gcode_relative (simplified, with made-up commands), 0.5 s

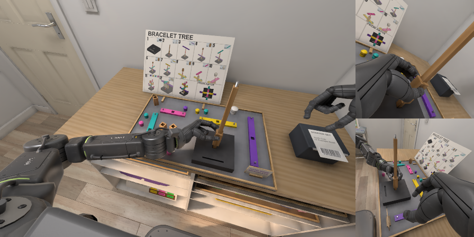R 431 -241 241, -38 32 -87, 65 76 0, 20, tips 13 17 104, 13 62 105, 5 37 62, -8 34 56, -18 32 50. L 434 -31 111, -2 -99 -16, -100 2 -2, 17, tips 13 -25 104, 19 -54 105, 5 -54 105, -9 -35 47, -18 -35 43. Base. Camera 130 19 495, 65 17 -74, 26 -97 0

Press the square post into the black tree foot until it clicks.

T1 G91 G1 X0.0 Y0.0 Z0.0 A0.0 B0.0 C0.0 S20.3
T2 G91 G1 X-0.6 Y0.0 Z-9.3 A-0.4 B0.0 C5.7 S1.9
